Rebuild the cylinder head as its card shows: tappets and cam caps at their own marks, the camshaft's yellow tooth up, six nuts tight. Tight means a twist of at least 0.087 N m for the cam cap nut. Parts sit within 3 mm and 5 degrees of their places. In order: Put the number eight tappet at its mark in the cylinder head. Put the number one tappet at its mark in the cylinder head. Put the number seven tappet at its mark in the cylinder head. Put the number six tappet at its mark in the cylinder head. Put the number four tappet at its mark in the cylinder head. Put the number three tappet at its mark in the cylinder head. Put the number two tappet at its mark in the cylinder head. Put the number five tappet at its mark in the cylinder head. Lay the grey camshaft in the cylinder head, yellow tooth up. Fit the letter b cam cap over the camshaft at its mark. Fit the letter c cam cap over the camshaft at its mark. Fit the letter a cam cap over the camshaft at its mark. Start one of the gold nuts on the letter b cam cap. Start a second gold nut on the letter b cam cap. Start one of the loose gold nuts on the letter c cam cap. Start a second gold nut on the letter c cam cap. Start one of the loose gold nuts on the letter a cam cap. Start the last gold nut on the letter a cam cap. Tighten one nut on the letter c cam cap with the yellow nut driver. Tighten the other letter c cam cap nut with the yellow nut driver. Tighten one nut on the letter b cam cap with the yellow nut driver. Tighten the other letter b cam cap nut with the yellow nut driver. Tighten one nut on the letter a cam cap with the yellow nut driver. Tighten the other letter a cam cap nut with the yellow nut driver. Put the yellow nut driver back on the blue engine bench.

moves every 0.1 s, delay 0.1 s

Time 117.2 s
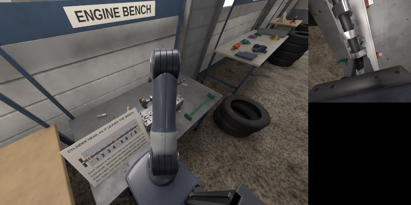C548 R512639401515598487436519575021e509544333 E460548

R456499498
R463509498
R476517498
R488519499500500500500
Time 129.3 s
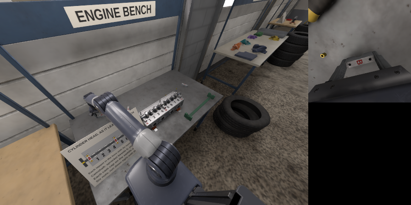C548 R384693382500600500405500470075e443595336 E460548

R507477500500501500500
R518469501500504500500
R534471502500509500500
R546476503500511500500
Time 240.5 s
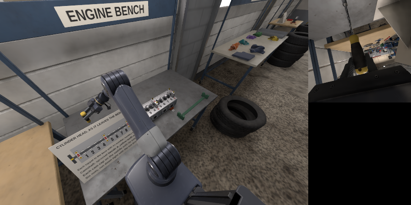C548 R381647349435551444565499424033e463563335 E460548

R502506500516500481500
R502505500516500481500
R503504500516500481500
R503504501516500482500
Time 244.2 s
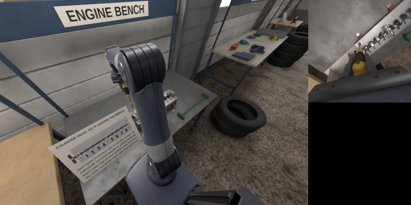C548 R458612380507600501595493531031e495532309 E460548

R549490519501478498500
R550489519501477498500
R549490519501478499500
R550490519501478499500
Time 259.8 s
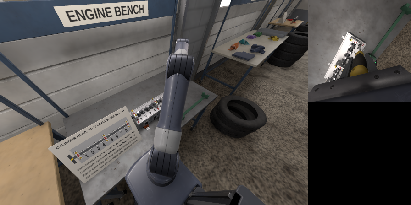C548 R543616423501600501597499477033e525550340 E460548

R499499498499561501500
R499499498500561501500
R499499498500561500500
R499499499500561500500
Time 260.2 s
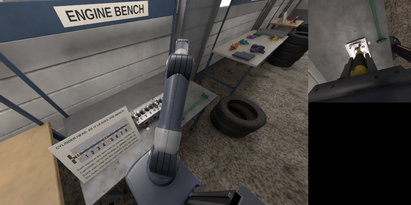C548 R543616423501600500542500409033e525550340 E460548

R499499499500560501500
R500499498500559501500
R499499498500559500500
R499499499500561500500
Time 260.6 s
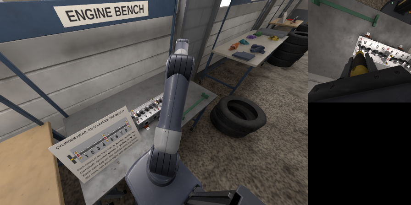C548 R543616422501600500455500411033e525550340 E460548

R499499499500560500500
R500499499500561500500
R500499498500560500500
R500499498500547500500
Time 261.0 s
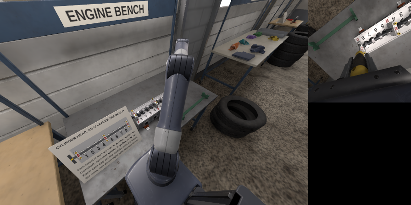C548 R543616423501600500405501468033e525551340 E460548

R500499498500522500500
hold
R499499499500501500500
hold
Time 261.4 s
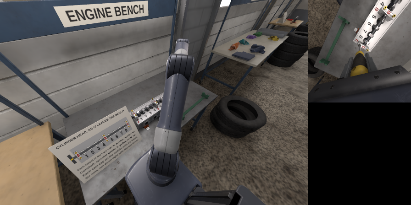C548 R543616423501600500400501499033e525550340 E460548

hold
R500499498500500501511
hold
R500499499
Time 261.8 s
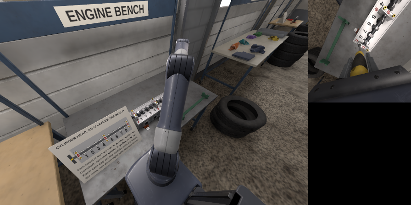C548 R543616422500600500400500499041e525550340 E460548

hold
R500499499500486500500
R500499499500462500500
R500499499500446500500
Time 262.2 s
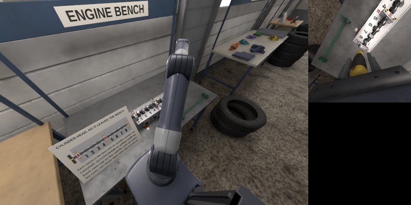C548 R543616422500600500403500474044e525550340 E460548

R499500499500441500500
R499500499500440500500
R500499499500439500500
R500499499500441500500
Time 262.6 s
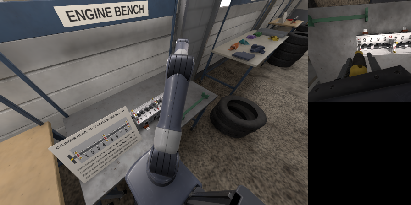C548 R543616422500600500460500408044e525550340 E460548

R500499499500441500500
R500499499500440500500
R500499499500440500500
R500499499499440500500
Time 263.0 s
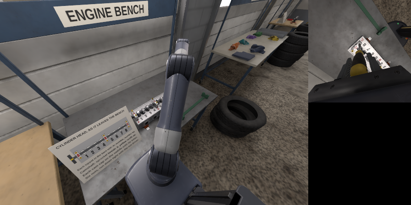C548 R543616422500600500546500411044e525550340 E460548

R500499499499440500500
R500500499500439500500
R500500499500439500500
R500499499500441500500
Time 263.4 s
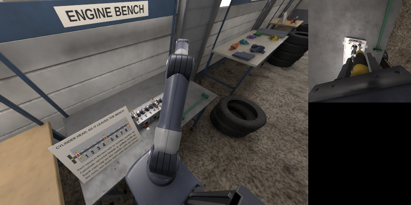C548 R543616422501600500598499481044e525550340 E460548

R499499499500441500500
R499499499500440500500
R500499499499440500500
R500500499499439500500
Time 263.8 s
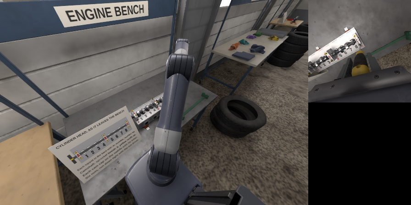C548 R543616423500600500584500555044e525550340 E460548

R500500499500439500500
R500499499500439500500
R500499499500440500500
R500500499500441500500
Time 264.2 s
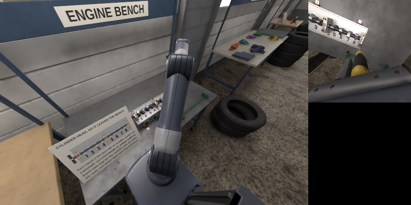C548 R543616423501600500508500600044e525550340 E460548

R500499499500441500500
R500499499500440500500
R500499499500440500500
R499499499500454500500
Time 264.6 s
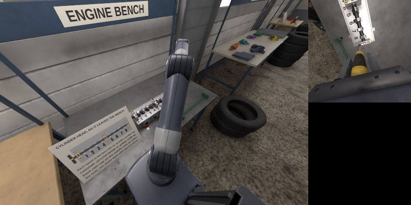C548 R543616422501600500420500560044e525550340 E460548

R499499499500477500500
hold
hold
R500500499500500500460
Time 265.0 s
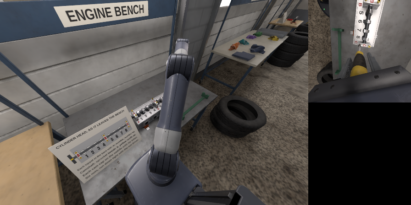C548 R543616422501600500410501543044e525550340 E460548

R500500499500500500460
R500499499500500500460
hold
R500499499500505500500
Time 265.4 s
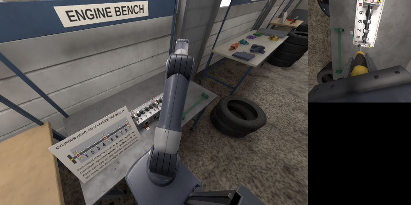C548 R543616422501600500409501542033e525550340 E460548

R500499499500525500500
R500499499500547500500
R500499499500558500500
R500499499500559500500
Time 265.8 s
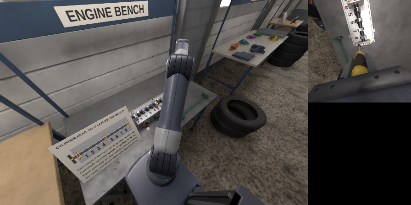C548 R543616423500600500448500586033e525550340 E460548

R500499498500560500500
R500499498500560500500
R500499498499560500500
R500499499499560500500
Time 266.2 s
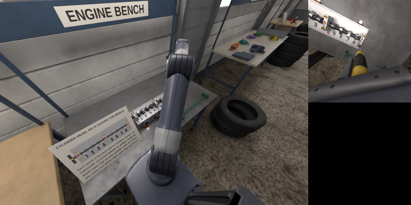C548 R543616423500600501535499594033e525550340 E460548

R499499498499559500500
R499499498499560500500
R499499498499560500500
R499499498499561500500
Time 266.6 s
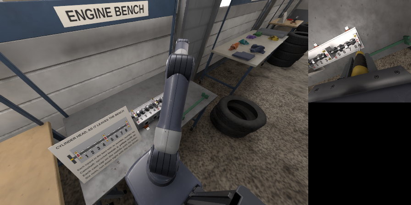C548 R543616423501600500595499531033e525550340 E460548

R499499498500560501500
R499499498500561501500
R499499498500559501500
R499499498500561501500
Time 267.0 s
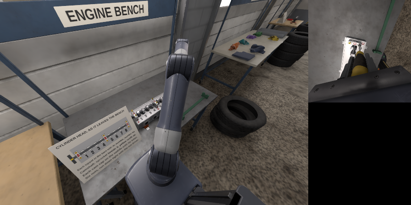C548 R543616423501600500590499456033e525550340 E460548

R499499498500561501500
R499498499500561501500
R499498499500561501500
R499499498500559501500
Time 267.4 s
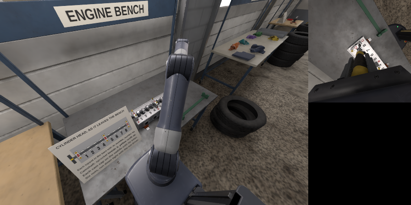C548 R543616423501600500520499402033e525550340 E460548

R499499498501560501500
R499499498500561501500
R500499499500560501500
R500499499500560501500
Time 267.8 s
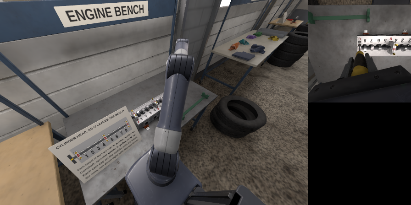C548 R543616422501600500428500430033e525550340 E460548

R499499499500560500500
R499499499500555500500
R499499499500535500500
R500499498500512500500
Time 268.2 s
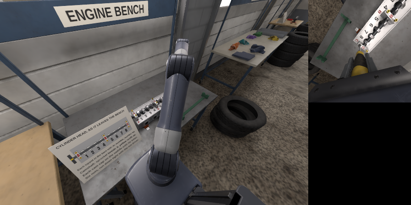C548 R543616423501600500400501497033e525551340 E460548

hold
hold
R500499499500500500512
hold
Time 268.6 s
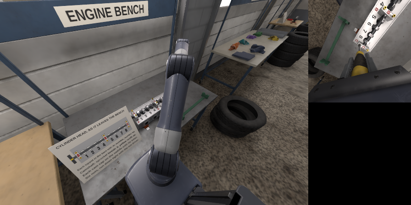C548 R543616422501600500400501499033e525550340 E460548

hold
hold
R499499499500496500500
R499499499500476500500
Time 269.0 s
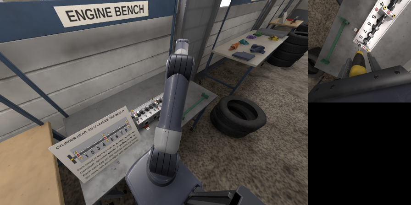C548 R543616423501600500400501497045e525550340 E460548

R500499499500454500500
R500500499500444500500
R500500499499442500500
R500499499499442500500
